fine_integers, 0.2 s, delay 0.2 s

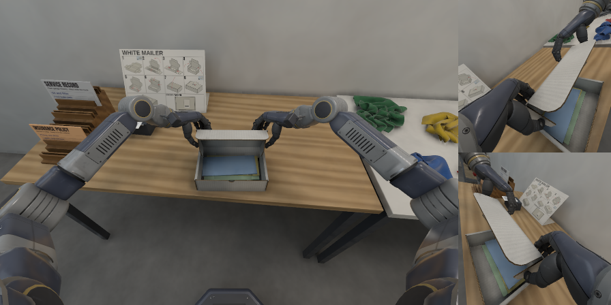R 595 -110 960, -6 33 -94, 82 56 15, 45, tips 15 16 125, 21 77 126, 4 75 125, -12 76 122, -28 78 110. L 597 94 958, -6 -33 -94, -80 58 -15, 44, tips 14 -17 124, 21 -76 125, 4 -74 125, -12 -73 122, -28 -74 110. Base. Head 0 49. Camera 113 0 1439, 66 0 -75, 0 -100 0
59514,-11008,95993,-13256,-25918,-4028,4525,1484,1578,12454,2118,7662,12551,399,7545,12547,-1218,7622,12154,-2780,7792,10964,59731,9387,95829,12990,-25998,3988,4358,1434,-1686,12435,2067,-7638,12519,420,-7449,12508,-1232,-7260,12157,-2770,-7401,10950,0,0,0,16,8514

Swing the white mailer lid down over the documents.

56866,-11038,93374,-13155,-26277,-5867,2918,1684,2178,12454,2087,7537,12548,402,7550,12543,-1215,7636,12155,-2773,7811,10963,57182,9554,93288,12799,-26407,5826,2653,1559,-2119,12411,2067,-7431,12527,418,-7341,12511,-1230,-7029,12154,-2762,-7285,10949,-1,20,0,21,8514
